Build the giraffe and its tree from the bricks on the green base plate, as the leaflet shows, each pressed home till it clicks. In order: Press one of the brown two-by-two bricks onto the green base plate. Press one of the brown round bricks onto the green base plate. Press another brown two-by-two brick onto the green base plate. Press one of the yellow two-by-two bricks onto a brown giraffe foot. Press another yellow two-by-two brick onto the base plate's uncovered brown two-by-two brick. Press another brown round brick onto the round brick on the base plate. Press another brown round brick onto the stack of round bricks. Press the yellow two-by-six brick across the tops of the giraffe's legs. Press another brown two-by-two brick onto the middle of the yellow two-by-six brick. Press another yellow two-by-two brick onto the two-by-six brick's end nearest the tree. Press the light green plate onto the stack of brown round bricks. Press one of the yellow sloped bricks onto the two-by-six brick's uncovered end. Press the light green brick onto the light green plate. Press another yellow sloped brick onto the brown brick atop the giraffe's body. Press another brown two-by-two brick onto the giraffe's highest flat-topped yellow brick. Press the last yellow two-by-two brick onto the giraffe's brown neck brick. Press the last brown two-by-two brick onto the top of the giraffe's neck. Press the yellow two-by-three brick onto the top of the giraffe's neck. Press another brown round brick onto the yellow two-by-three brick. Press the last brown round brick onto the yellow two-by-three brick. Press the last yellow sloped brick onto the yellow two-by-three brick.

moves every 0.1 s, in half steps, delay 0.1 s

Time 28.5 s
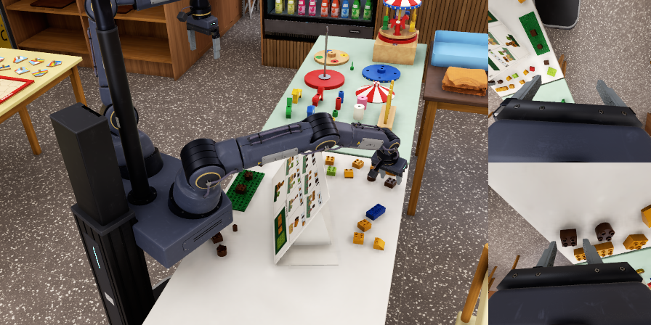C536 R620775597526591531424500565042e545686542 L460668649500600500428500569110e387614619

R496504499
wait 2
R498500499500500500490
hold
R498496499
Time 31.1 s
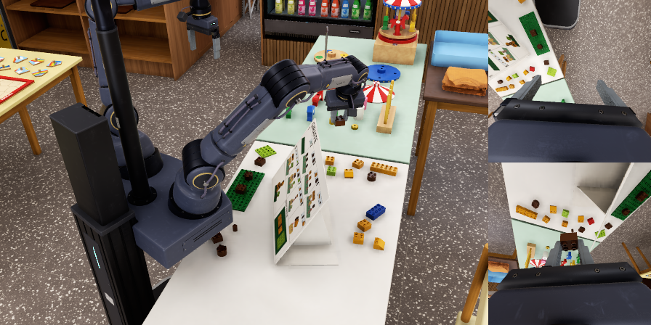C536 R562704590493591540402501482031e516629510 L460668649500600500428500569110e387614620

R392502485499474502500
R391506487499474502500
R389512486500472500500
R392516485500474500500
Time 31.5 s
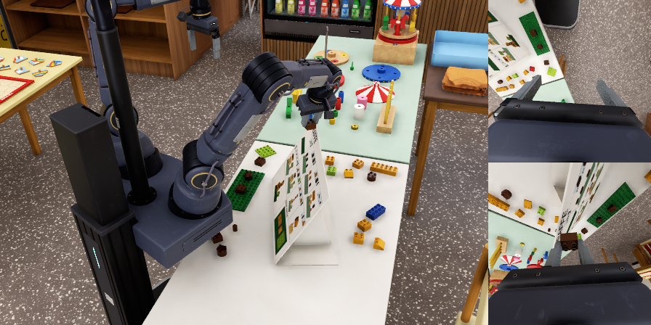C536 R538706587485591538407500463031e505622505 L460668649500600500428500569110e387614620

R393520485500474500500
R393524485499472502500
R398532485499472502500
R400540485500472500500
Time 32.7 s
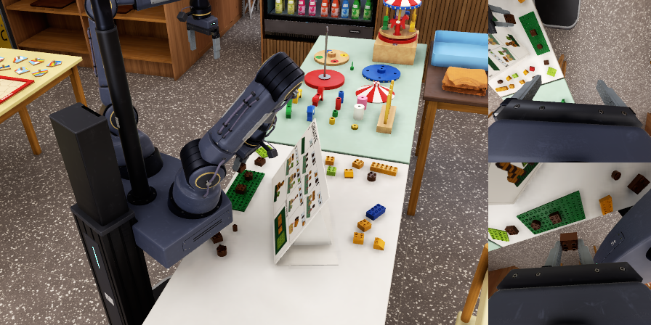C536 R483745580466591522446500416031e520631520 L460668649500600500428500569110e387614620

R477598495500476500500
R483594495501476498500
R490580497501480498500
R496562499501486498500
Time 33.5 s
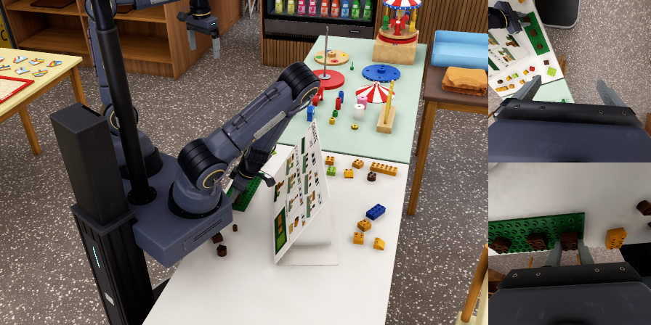C536 R479773579462591515464500407031e530650549 L460668649500600500428500569110e387614620

hold
R499498497500498500500
hold
hold
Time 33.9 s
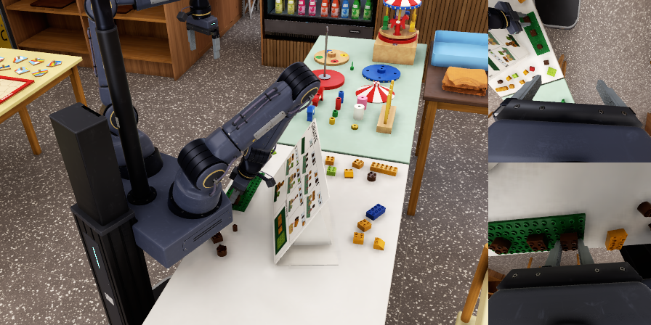C536 R479773579462591514465500406031e531650549 L460668649500600500428500569110e387614620

hold
hold
R498500499
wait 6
R498500499
R496500501
R497504501
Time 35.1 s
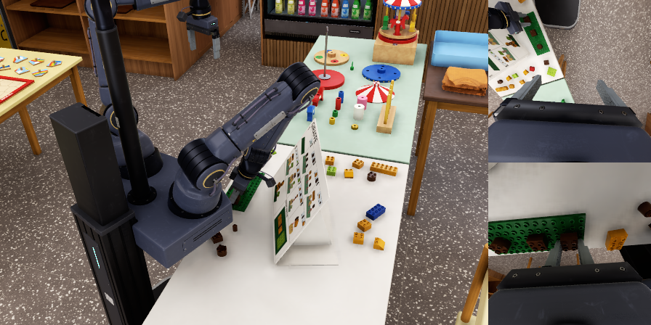C536 R479773579462591514465500406031e530650549 L460668649500600500428500569110e387614620

R498508499
R499512497
R499516497
R499518497
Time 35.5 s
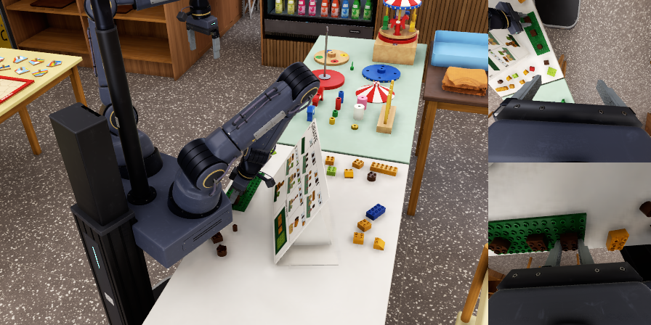C536 R479774579462591515465501406031e531651550 L460668649500600500428500569110e387614620

hold
hold
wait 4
R501504498
R501500498
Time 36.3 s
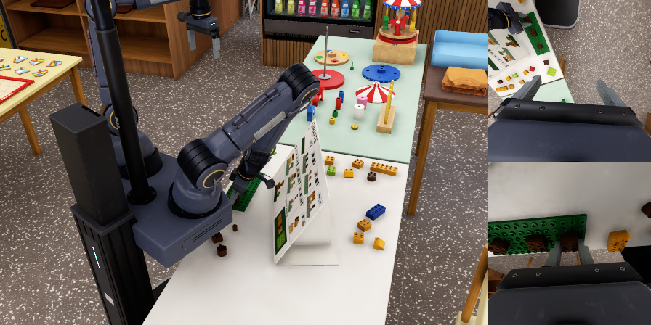C536 R479774579462591515465501406031e531651550 L460668649500600500428500569110e387614620

R501496498
R499492497
hold
hold
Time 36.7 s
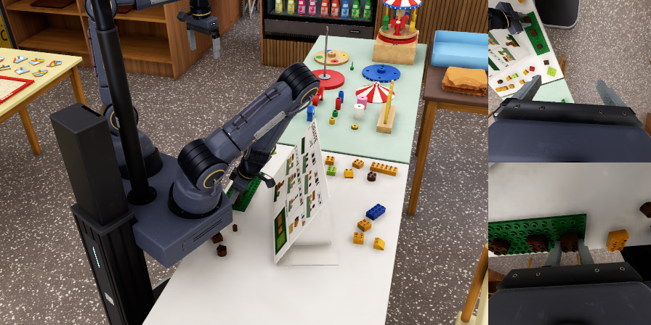C536 R479773579462591514465500406031e530650550 L460668649500600500428500569110e387614620

hold
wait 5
R498502499
R498504499
hold
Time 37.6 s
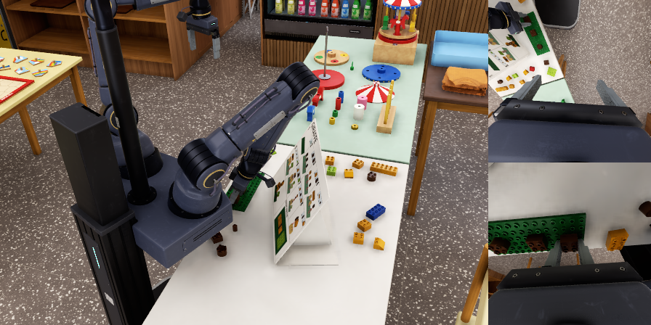C536 R479774579462591514465500406031e530651550 L460668649500600500428500569110e387614620

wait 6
R498498499
hold
R501500498
hold
hold
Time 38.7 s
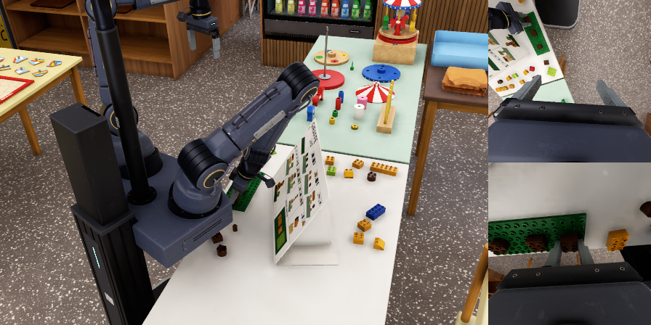C536 R479774579462591514465500406031e530651550 L460668649500600500428500569110e387614620

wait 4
R500498500
hold
hold
R497500497
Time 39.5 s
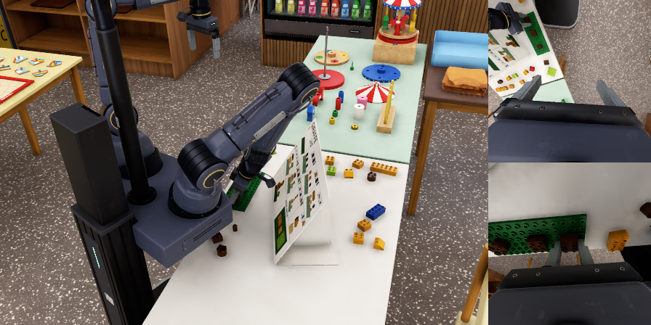C536 R479774579462591514465500406031e531651550 L460668649500600500428500569110e387614620

hold
R498500499
hold
hold
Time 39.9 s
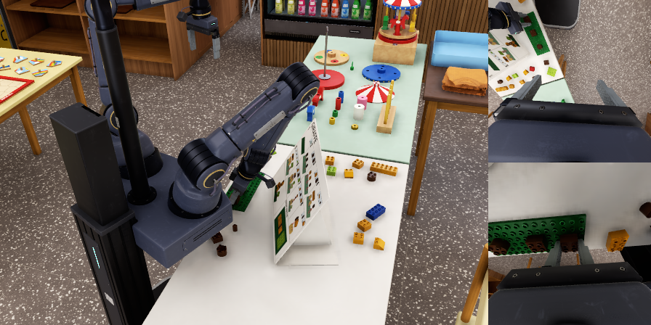C536 R479774579462591514465500406031e530651550 L460668649500600500428500569110e387614620

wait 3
R499504497
R499508497
R498510499
R498514499
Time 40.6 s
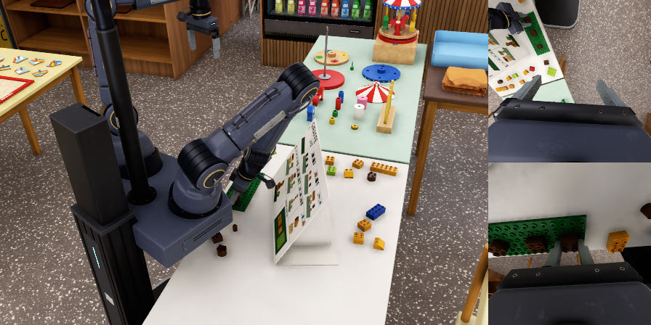C536 R479775579462591514465500406031e531651551 L460668649500600500428500569110e387614620

R498514499
hold
hold
hold
hold
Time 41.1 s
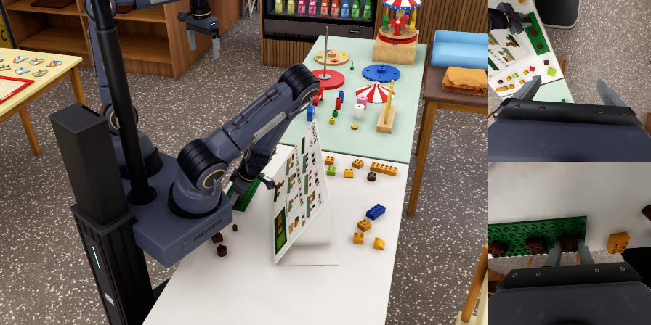C536 R479775579462591515465500406031e531652551 L460668649500600500428500569110e387614620

hold
R498504499498500499510
R498500499
hold
R498498499
hold
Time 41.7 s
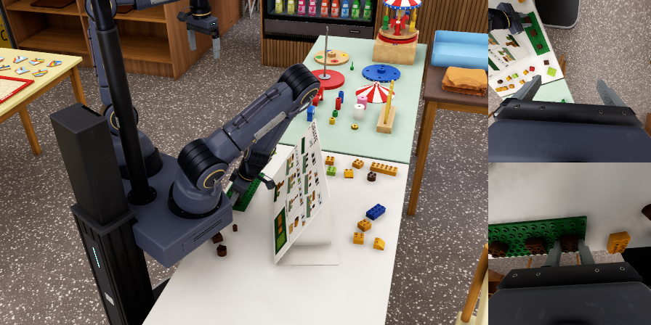C536 R479775579462591514465500406041e531652551 L460668649500600500428500569110e387614620

R498496499
R498476499
R501448498501502498511
R503418497501506498500
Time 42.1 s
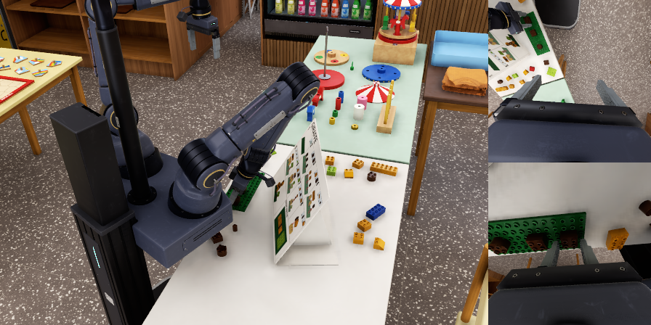C536 R479769579462592514464500407052e530647546 L460668649500600500428500569110e387614620

R507400498499510497500
R514392494499510497500
R519390491499510497500
R527396488499510497500
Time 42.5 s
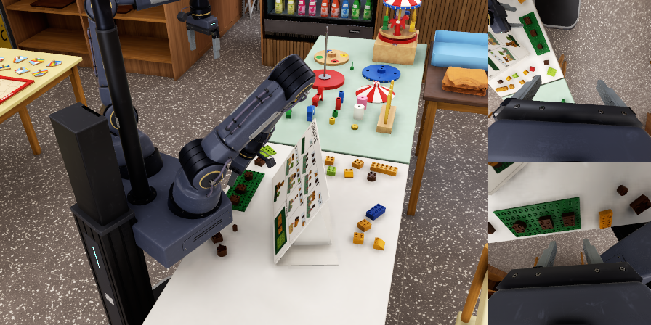C536 R482746578466593516457500410052e521632522 L460668649500600500428500569110e387614620

R536398486498510499500
R547402483498510499500
R556408482498510499500
R568414477499510497500
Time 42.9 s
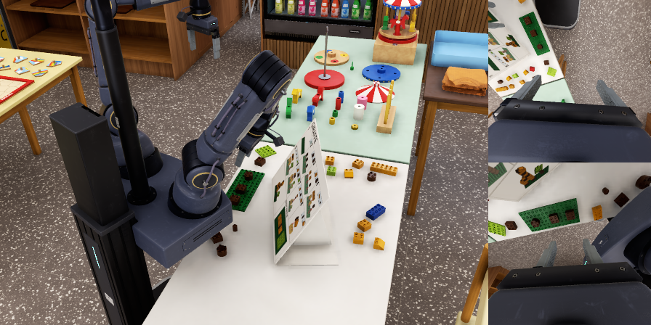C536 R492725575469593517451500413052e503621505 L460668649500600500428500569110e387614620

R577422474499510497500
R582436471499510497500
R591444470499510497500
R594454467499510497500
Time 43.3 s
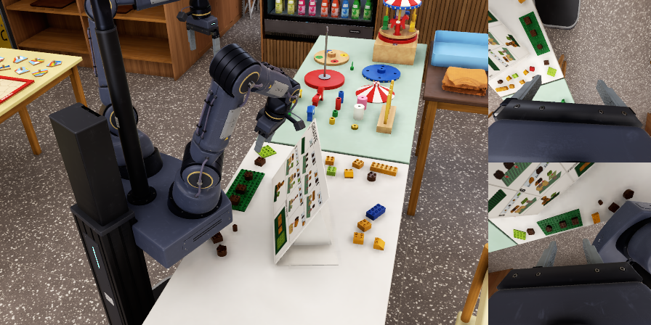C536 R510711569472594519444500417052e489616501 L460668649500600500428500569110e387614620

R599462464499510497500
R601470465499510497500
R604478464497510497500
R604488464497512497500
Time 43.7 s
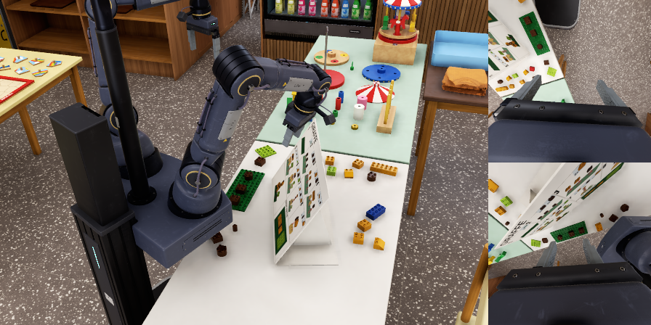C536 R533704561475595520438500422052e494618501 L460668649500600500428500569110e387614620

R601496465499510497500
R601508465499510497500
R601520465497510497500
R596534467497510497500
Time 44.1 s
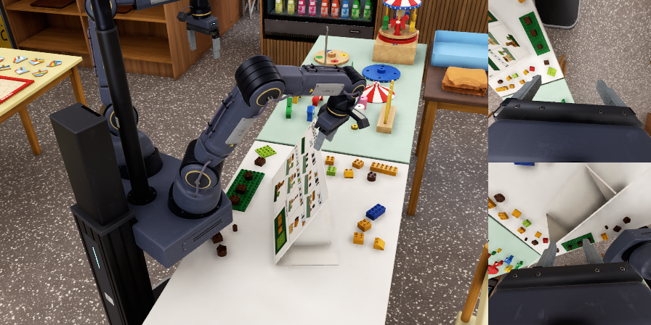C536 R556705553478595520432499427052e507625499 L460668649500600500428500569110e387614620

R589550469497512495500
R578566472497512495500
R569578475499510497500
R559590481499510497500e558560495
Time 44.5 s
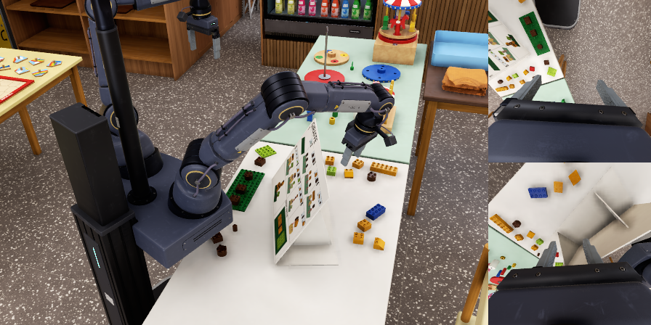C536 R574719547481596520426499433052e521636499 L460668649500600500428500569110e387614620

R547596485497510495500e549558497
R535600488497510495500
R526602491497510497500
R516606495497510497500
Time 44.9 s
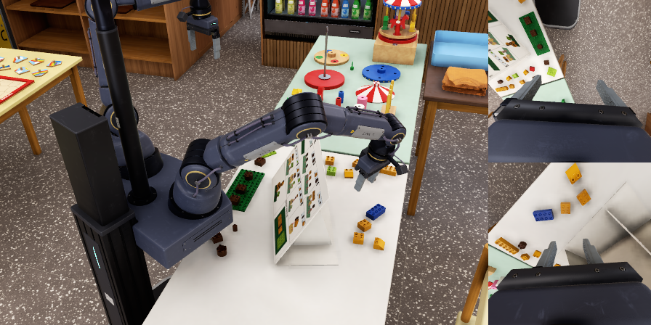C536 R583742544484597519421499438052e531649499 L460668648500600500428500569110e387614620

R512606495497510497500
R507592498499510497500
R503576499499508497500
R499556497499506497500
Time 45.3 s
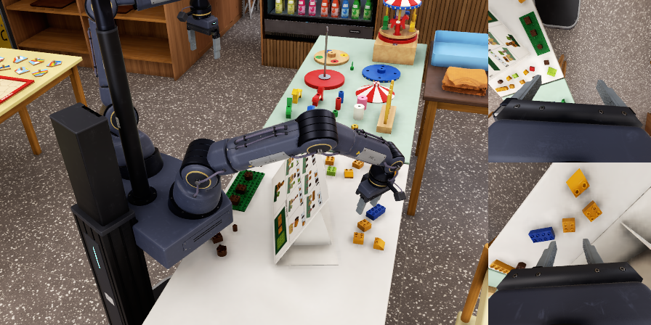C536 R585763543486597519417499444052e538660501 L460668648500600500428500569110e387614620

R498534499
R498514499
R498502499
hold
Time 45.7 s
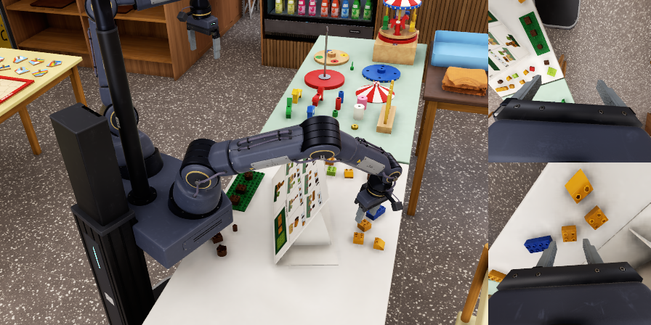C536 R585768543487597519416500445052e539663501 L460668648500600500428500569110e387614620

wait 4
R497496501
hold
hold
hold
R498526499
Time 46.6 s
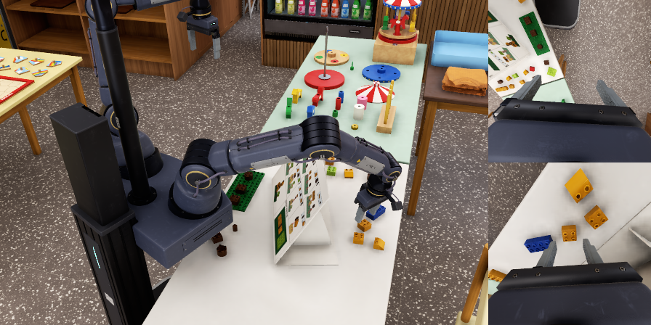C536 R585768543487597519416500445052e539663501 L460668648500600500428500569110e387614620

R498550499500500500471
R498542499
R498520499
hold
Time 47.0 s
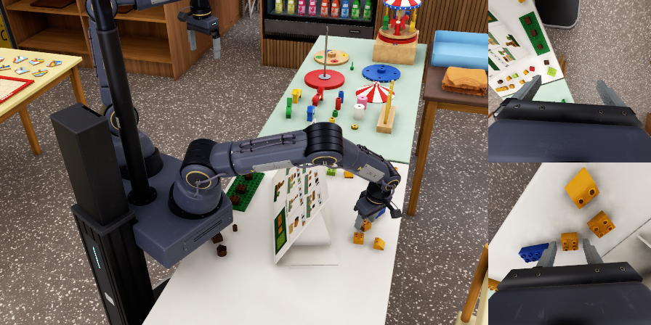C536 R585776543487597519416500445051e541668502 L460668648500600500428500569110e387614620

R498500499
hold
R498498499501500498490
R498498499501500498490
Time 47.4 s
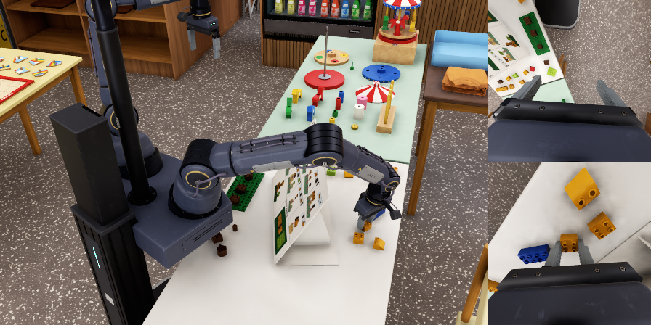C536 R585777543488597519416500445031e541668502 L460668648500600500428500569110e387614620

R498486499500500500490
R496464501
R496434501500496500500
R494408500500492500500
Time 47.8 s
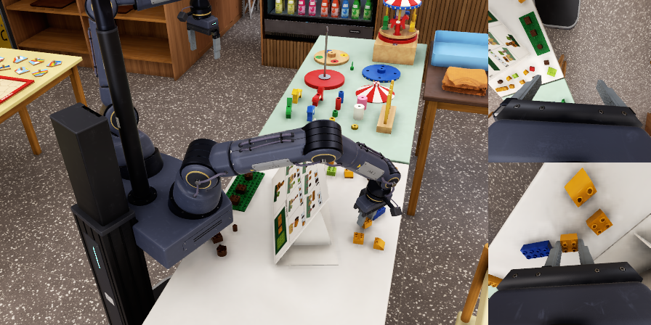C536 R585769543488597519417500444031e539663501 L460668648500600500428500569110e387614620

R491394503500490500500
R486392506500490500500
R481390507500490500500
R475392507499490502500
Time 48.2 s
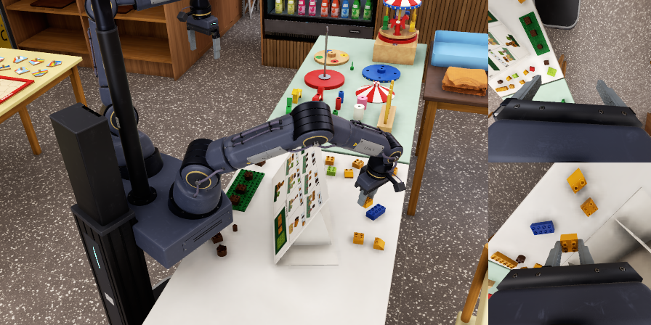C536 R583746544487598518421501438031e532649500 L460668648500600500428500569110e387614620

R468394509499490502500
R460398513500490500500e456448494
R453404515500490500500
R442408517500490500500
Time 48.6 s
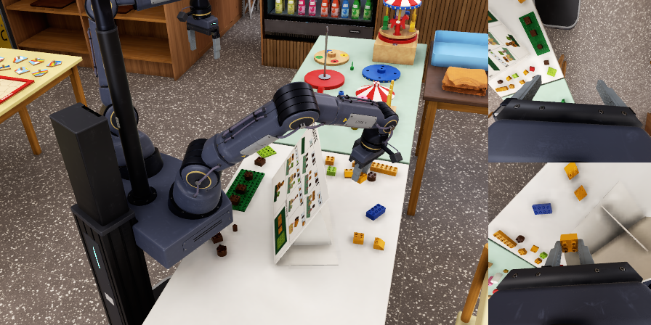C536 R575723547485598516426500433031e521636499 L460668648500600500428500569110e387614620

R433420521499490502500
R423428526499490502500
R416440528500490500500
R409452530502490501500
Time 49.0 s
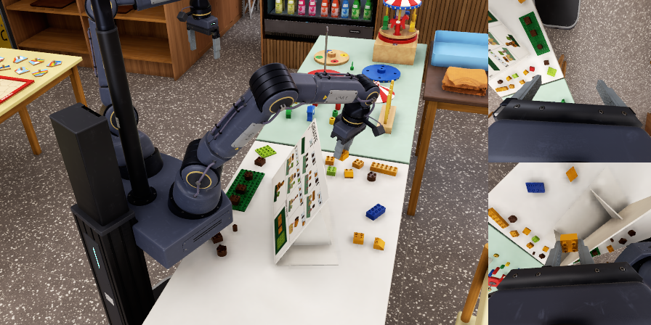C536 R559708552484598515432500427031e508625500 L460668649500600500428500569110e387614620

R402466532502490501500
R397480533499490502500
R397490533499490502500
R397498533500490500500
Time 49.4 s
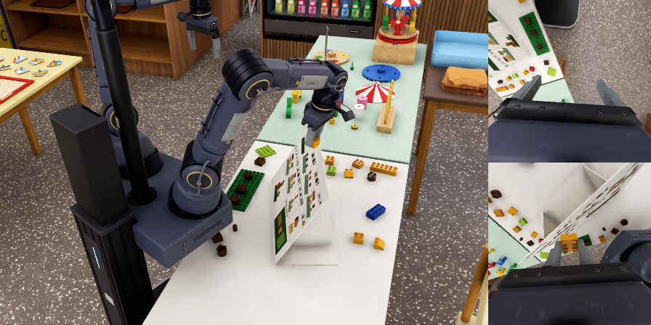C536 R537703560483598514437500422031e494618501 L460668649500600500428500569110e387614620

R397506533500490500500
R397514533500490500500
R402524532502490501500
R404532531502490501500
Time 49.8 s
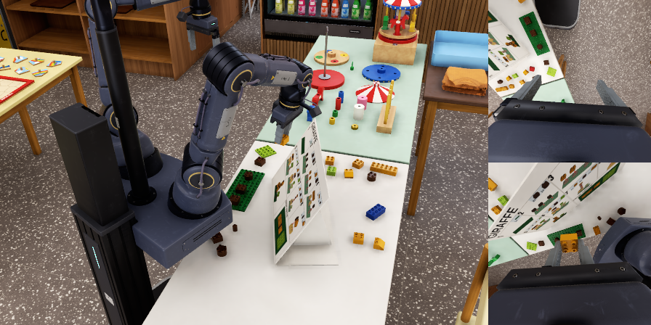C536 R515706567482598512444500417031e485615502 L460668649500600500428500569110e387614620

R407542529499490502500
R411552529499490502500
R418562527502490501500
R430570522502492501500e585528529
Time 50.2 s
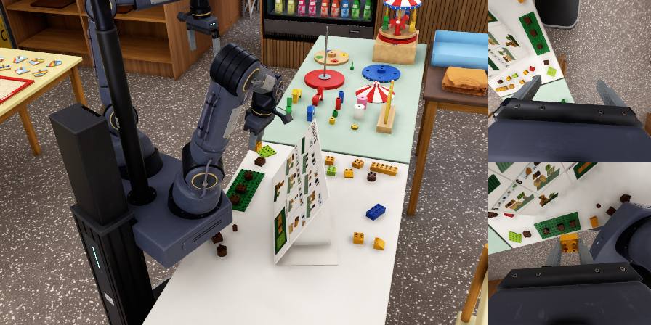C536 R495718574481598511450500413031e494617504 L460668649500600500428500569110e387614620

R438582518500492500500
R448588517500490500500
R458594514502490501500
R465598510503490499500
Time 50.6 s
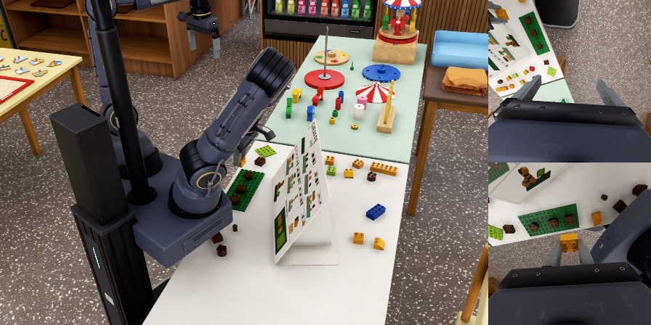C536 R484738578479597509457499410031e515627519 L460668649500600500428500569110e387614620

R475598505501492498500
R484594503501492498500
R489588501500492500500
R496570501500494500500
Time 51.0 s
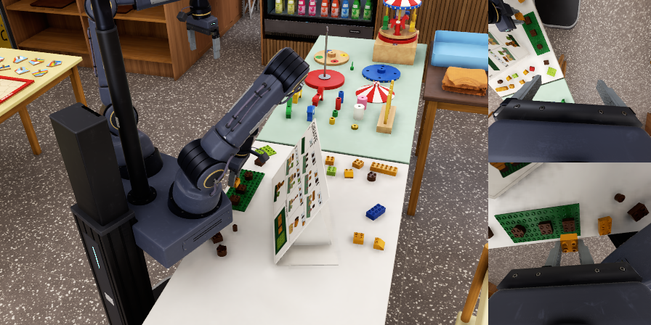C536 R479759579479597508463499407031e523637543 L460668649500600500428500569110e387614620

R498552499501496498500e499530563
R500534500e495518542
R501520498
hold
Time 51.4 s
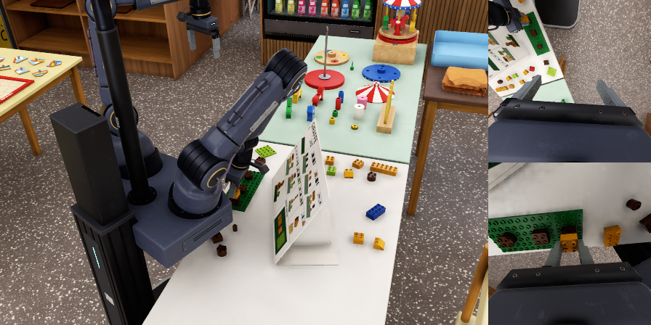C536 R479768579479597508464500407031e522642554 L460668649500600500428500569110e387614620

hold
R498500499
hold
hold
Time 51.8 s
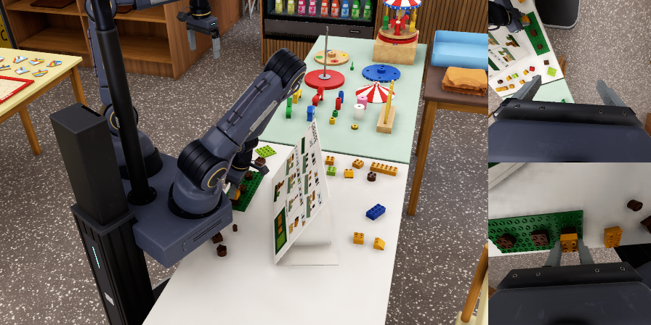C536 R479768579479597508464500407031e522642554 L460668649500600500428500569110e387614620

hold
hold
hold
R501500496
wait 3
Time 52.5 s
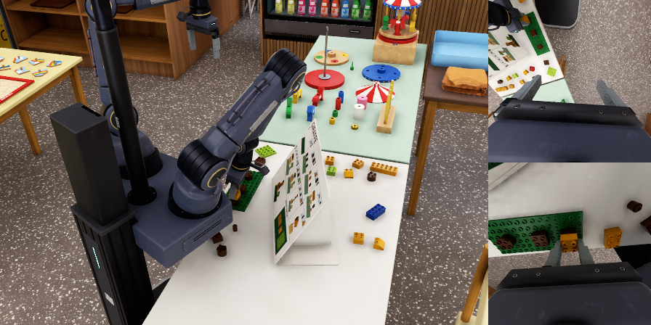C536 R480768579479598508464500407031e522642554 L460668649500600500428500569110e387614620

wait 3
R496500499
R496502499
R498506499
R498508499
R498512499
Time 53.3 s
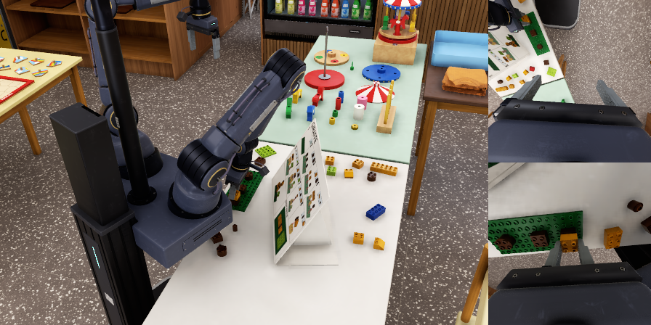C536 R479769579479597508465500406031e521642555 L460668649500600500428500569110e387614620

R498516499
R498516499
hold
hold
